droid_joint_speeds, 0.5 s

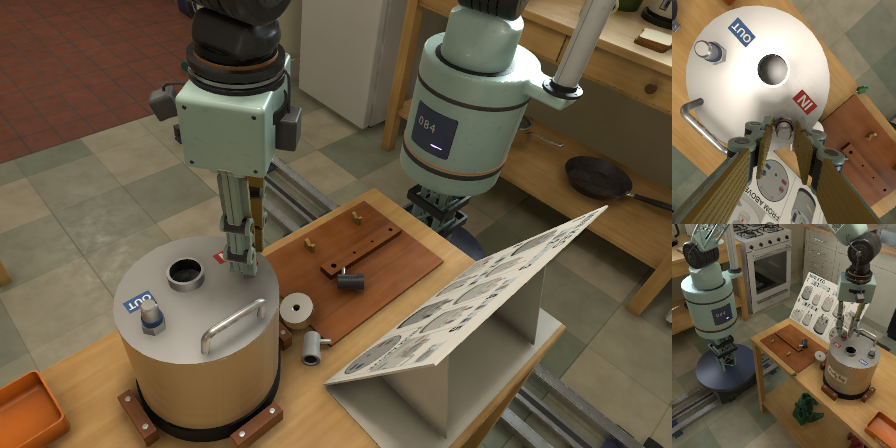R joints -14 41 89 0 51 65, 852 212 256, 0 0 -100, -77 -64 0, 29. Torso joints 148. Camera 1094 581 720, -54 -49 -69, -73 68 9

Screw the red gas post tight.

[0.00, 0.00, 0.00, -0.01, 0.00, -1.54, 0.83, 0.000]
